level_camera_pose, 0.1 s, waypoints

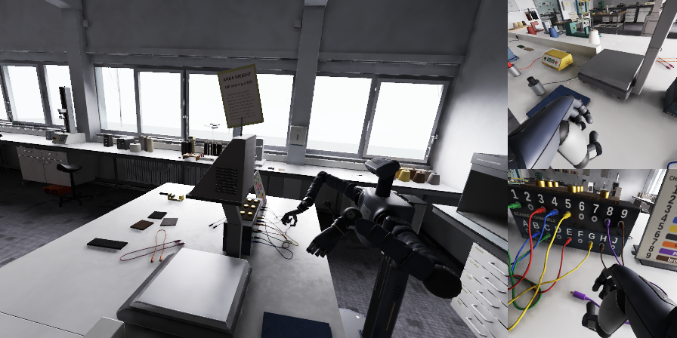R 286 723 1302, -16 88 -44, -94 0 33, 10, tips 17 29 107, 18 65 108, 6 43 74, -10 40 66, -21 39 60. L 285 540 791, -26 88 41, 73 -10 67, 7, tips 17 -32 107, 18 -63 108, 6 -44 74, -10 -40 66, -22 -39 59. Base. Camera 761, 2 25 97, 100 -7 0
R572681575484588456406500533010t500500500i500500500m500500500r500500500l500500500 L571635448474588541573490567007t500500500i500500500m500500500r500500500l500500500 B500500500

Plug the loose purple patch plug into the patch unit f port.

R568687572484588456406500534011t500499500i500501500r500500499 L571635448475588541574490567007i500499499r500500501l500501501
